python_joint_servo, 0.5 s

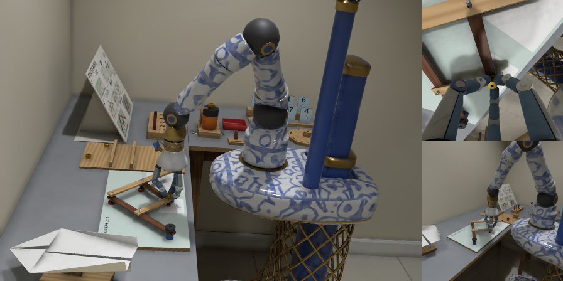R joints -70 33 -53 134 50 34 156, 358 126 57, 1 0 -100, -100 -3 -1, 12, tips 0 -13 146, 10 5 145, -13 12 147. Torso joints 531. Base. Camera 420 1538 862, -11 -91 -40, -99 7 10
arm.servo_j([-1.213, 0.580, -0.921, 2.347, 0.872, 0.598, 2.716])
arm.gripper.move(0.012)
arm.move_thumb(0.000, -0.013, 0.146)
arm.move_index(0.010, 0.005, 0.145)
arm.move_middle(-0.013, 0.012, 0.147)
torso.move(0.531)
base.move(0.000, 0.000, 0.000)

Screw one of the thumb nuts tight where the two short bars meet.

arm.servo_j([-1.214, 0.582, -0.922, 2.347, 0.874, 0.599, 2.723])
arm.gripper.move(0.016)
arm.move_thumb(0.000, -0.015, 0.146)
arm.move_index(0.012, 0.006, 0.146)
arm.move_middle(-0.015, 0.013, 0.148)
